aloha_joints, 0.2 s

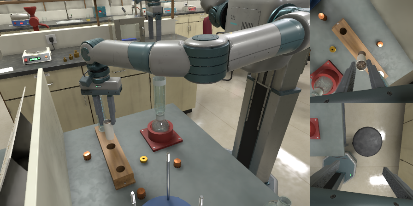R joints -19 134 26 132 123 -63 52, 419 -312 1136, 0 0 -100, 0 -100 0, 128. L joints 88 19 -91 69 -92 87 -61, 734 114 957, 1 0 -100, 94 -35 0, 32. Torso joints 735. Base. Camera 727 760 1381, -23 -84 -50, -96 28 -3
[1.533, 0.336, -1.588, 1.204, -1.602, 1.525, -1.064, 0.25, -0.340, 2.342, 0.446, 2.301, 2.140, -1.108, 0.902, 1.00, 0.735, 0.000, 0.000, 0.000]

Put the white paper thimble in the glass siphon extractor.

[1.610, 0.362, -1.556, 1.282, -1.548, 1.607, -1.012, 0.22, -0.340, 2.342, 0.446, 2.301, 2.140, -1.107, 0.902, 1.00, 0.735, 0.000, 0.000, 0.000]
